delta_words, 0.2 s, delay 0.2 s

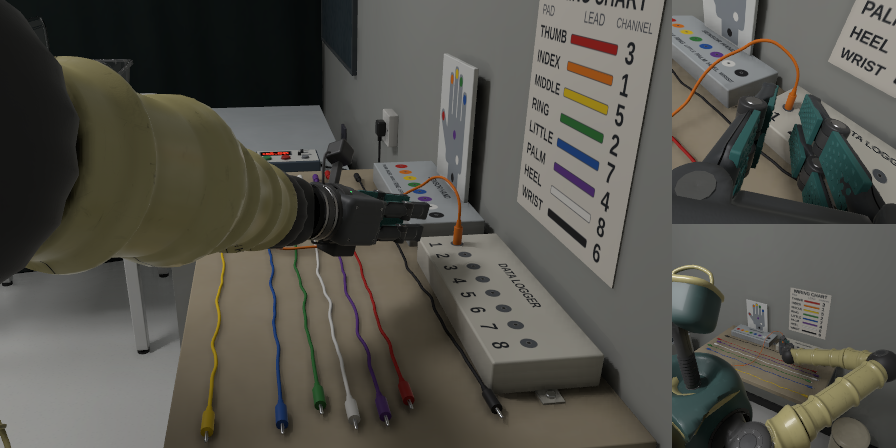R 88 316 785, 70 30 65, 67 4 -74, 23. Base. Camera 1219, 0 38 92, 100 0 0

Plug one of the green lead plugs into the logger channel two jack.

R left 20 down 1 near 37 tipnear 5 ccw 17 tipleft 4 B500500500
